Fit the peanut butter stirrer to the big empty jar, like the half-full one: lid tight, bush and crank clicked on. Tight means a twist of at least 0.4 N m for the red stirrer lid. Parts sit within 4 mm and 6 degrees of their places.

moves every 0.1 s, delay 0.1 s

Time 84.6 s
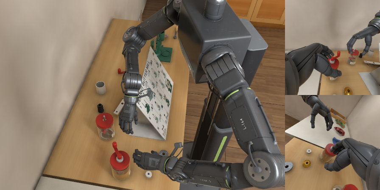C549 R494740411517598488462496408042t513512604i518567605m503567605r490568602l477569592e494698513 L507738379478568570597520511052t512494605i518429605m503430605r490429602l477427592e586663326

R453500558501503483500 L504531504480514500500t501490499i499506500m500503499
R460508560498505485500 L505531504480514500500t500502499i499500500m500499500
R468516562494508488500 L505531504480514500500t500501499i500498500m500499500
R478526564491511491500 L505531504480515500500
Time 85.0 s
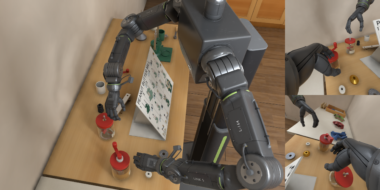C549 R478740431536593488458505409042t513512604i518567605m503567605r490568602l477569592e492690527 L508750380489584554597520488047t513490604i517431605m503430605r490429602l477427592e583668326

R486532566488513494500 L505531504480515501500
R491536567487514495500 L505531504480515501500
R492538568487514495500 L505531504480515501500
R493539567487514495500 L504531505480515500500
